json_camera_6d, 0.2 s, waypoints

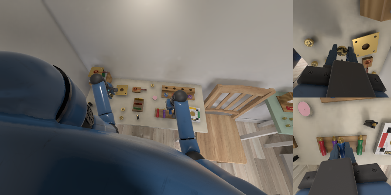R 170 75 850, -5 35 93, 100 0 6, 18. L -269 -16 895, 10 40 91, 46 -83 31, 29. Base. Camera 1644, 0 -47 -88
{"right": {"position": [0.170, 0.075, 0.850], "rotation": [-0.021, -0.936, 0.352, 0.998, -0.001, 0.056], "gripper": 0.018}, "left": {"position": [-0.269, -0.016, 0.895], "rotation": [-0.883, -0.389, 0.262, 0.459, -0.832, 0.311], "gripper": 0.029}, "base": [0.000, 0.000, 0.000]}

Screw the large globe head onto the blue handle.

{"right": {"position": [0.147, 0.043, 0.849], "rotation": [-0.250, -0.949, 0.194, 0.952, -0.204, 0.226], "gripper": 0.000}, "left": {"position": [-0.224, -0.039, 0.880], "rotation": [-0.941, -0.116, 0.316, 0.193, -0.956, 0.222], "gripper": 0.025}, "base": [0.000, 0.000, 0.000]}
